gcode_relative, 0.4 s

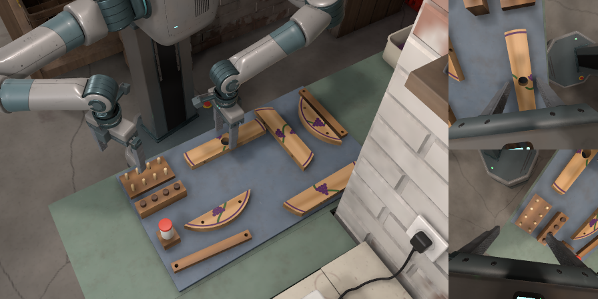R 377 -453 932, 0 0 -100, 95 30 0, 128. L 460 -143 843, 0 0 -100, -99 17 0, 72. Base. Camera 1108 -698 1966, -44 37 -81, 65 76 -1

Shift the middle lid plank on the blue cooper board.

T2 G91 G1 X0.1 Y-0.4 Z-34.6
